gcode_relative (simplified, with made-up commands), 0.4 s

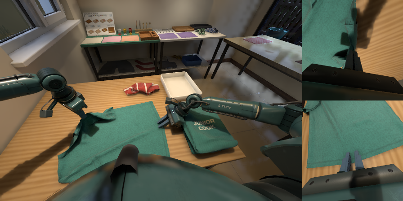R 398 -114 818, 0 68 -74, 100 0 0, 13. L 458 249 899, 5 0 -100, 63 78 3, 2. Base. Head -10 46. Camera 108 -14 1310, 68 -12 -72, -17 -99 0

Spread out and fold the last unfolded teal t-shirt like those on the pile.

T2 G91 G1 X2.5 Y2.5 Z0.8 A-0.2 B0.2 C0.5 S1.5
